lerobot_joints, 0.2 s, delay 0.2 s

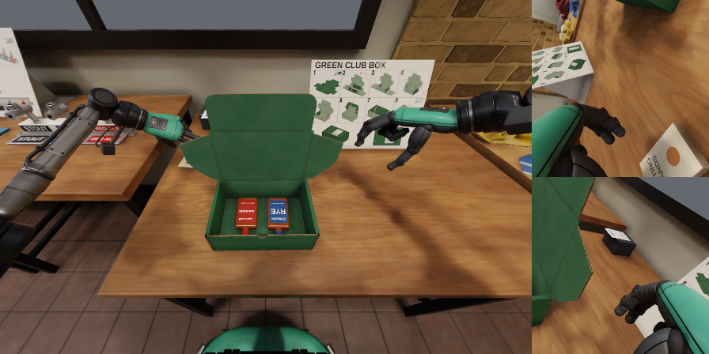R joints 97 86 -80 112 120 -49 -24, 503 -256 174, 6 30 -95, 71 65 25, 71, tips 14 4 125, 24 89 125, 6 89 125, -10 40 66, -21 39 60. L joints 67 43 -36 66 95 -75 -100, 666 269 71, 49 -9 -86, 12 99 -4, 76, tips 15 -1 124, 24 -92 125, 6 -93 125, -10 -40 67, -21 -39 60. Torso joints 172. Base. Head 0 34. Camera 182 0 434, 68 0 -73, 0 -100 0
{"right_j1.pos": 97.1, "right_j2.pos": 86.2, "right_j3.pos": -79.8, "right_j4.pos": 112.3, "right_j5.pos": 119.9, "right_j6.pos": -48.9, "right_j7.pos": -23.8, "right_grip.pos": 74, "right_thumb_x.pos": 14.5, "right_thumb_y.pos": 3.6, "right_thumb_z.pos": 124.6, "right_index_x.pos": 23.8, "right_index_y.pos": 89.3, "right_index_z.pos": 125.3, "right_middle_x.pos": 6.3, "right_middle_y.pos": 89.1, "right_middle_z.pos": 125.4, "right_ring_x.pos": -9.8, "right_ring_y.pos": 39.9, "right_ring_z.pos": 65.8, "right_little_x.pos": -21.5, "right_little_y.pos": 39.2, "right_little_z.pos": 59.5, "left_j1.pos": 67.0, "left_j2.pos": 42.7, "left_j3.pos": -36.3, "left_j4.pos": 66.0, "left_j5.pos": 95.2, "left_j6.pos": -75.3, "left_j7.pos": -100.2, "left_grip.pos": 79, "left_thumb_x.pos": 14.8, "left_thumb_y.pos": -1.2, "left_thumb_z.pos": 124.5, "left_index_x.pos": 23.7, "left_index_y.pos": -92.3, "left_index_z.pos": 125.4, "left_middle_x.pos": 6.4, "left_middle_y.pos": -92.6, "left_middle_z.pos": 125.3, "left_ring_x.pos": -9.7, "left_ring_y.pos": -40.0, "left_ring_z.pos": 66.5, "left_little_x.pos": -20.7, "left_little_y.pos": -39.2, "left_little_z.pos": 59.6, "t1.pos": 172.2, "forward.pos": 0.0, "left.pos": 0.0, "turn_left.pos": 0.0, "pan.pos": 0.0, "tilt.pos": 34.4}

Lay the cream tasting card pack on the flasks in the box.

{"right_j1.pos": 97.1, "right_j2.pos": 86.3, "right_j3.pos": -79.8, "right_j4.pos": 112.4, "right_j5.pos": 120.0, "right_j6.pos": -48.9, "right_j7.pos": -23.8, "right_grip.pos": 74, "right_thumb_x.pos": 14.5, "right_thumb_y.pos": 3.7, "right_thumb_z.pos": 124.7, "right_index_x.pos": 23.8, "right_index_y.pos": 89.5, "right_index_z.pos": 125.3, "right_middle_x.pos": 6.3, "right_middle_y.pos": 89.3, "right_middle_z.pos": 125.4, "right_ring_x.pos": -9.8, "right_ring_y.pos": 39.9, "right_ring_z.pos": 66.0, "right_little_x.pos": -20.8, "right_little_y.pos": 39.5, "right_little_z.pos": 58.7, "left_j1.pos": 64.4, "left_j2.pos": 40.8, "left_j3.pos": -36.2, "left_j4.pos": 62.3, "left_j5.pos": 95.5, "left_j6.pos": -74.3, "left_j7.pos": -106.3, "left_grip.pos": 70, "left_thumb_x.pos": 14.9, "left_thumb_y.pos": -8.9, "left_thumb_z.pos": 124.6, "left_index_x.pos": 23.7, "left_index_y.pos": -88.4, "left_index_z.pos": 125.6, "left_middle_x.pos": 6.4, "left_middle_y.pos": -87.8, "left_middle_z.pos": 125.3, "left_ring_x.pos": -9.7, "left_ring_y.pos": -40.0, "left_ring_z.pos": 65.0, "left_little_x.pos": -20.4, "left_little_y.pos": -39.3, "left_little_z.pos": 59.6, "t1.pos": 172.2, "forward.pos": 0.0, "left.pos": 0.1, "turn_left.pos": 0.0, "pan.pos": 0.0, "tilt.pos": 34.4}
